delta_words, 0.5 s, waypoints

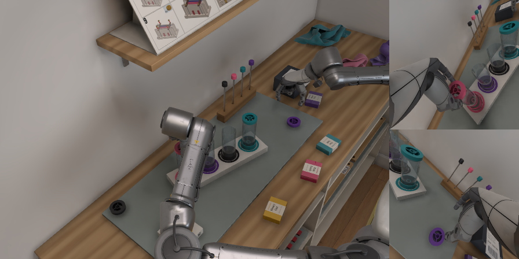R 308 949 1125, 0 100 0, -87 0 49, 45, tips 12 9 134, 16 93 136, 7 47 80, -11 43 71. L -94 889 850, 0 100 0, 17 0 -98, 31, tips 13 -16 134, 17 -79 135, 7 -49 68, -11 -47 60. Base. Camera 1084, -4 69 72, 100 6 0

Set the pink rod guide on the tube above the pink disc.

R right 0t500500500i500500500m500500500r500500499 L down 7 tipaway 0 close 15t500484498i502516497m500501500r500501501 B500500500
